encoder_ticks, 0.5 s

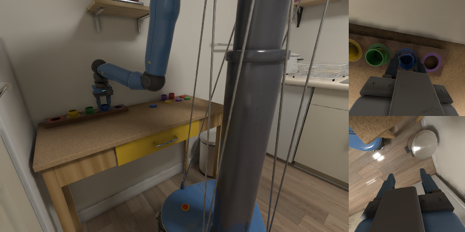R joints 22 -7 117 2 -104 -111, 382 -330 820, 10 0 -99, 99 -1 10, 70. L joints 43 7 98 7 -89 -25, 429 507 811, 28 9 -96, 30 -95 0, 41. Torso joints 672. Base. Camera -542 400 1078, 89 -29 -36, -31 -95 -2
2301,1964,3377,2075,864,783,70,2543,2123,3164,2132,1033,1760,41,672,0,0,2048

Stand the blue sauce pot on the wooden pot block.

2301,1964,3377,2075,864,783,70,2543,2123,3163,2132,1034,1760,56,672,0,0,2048
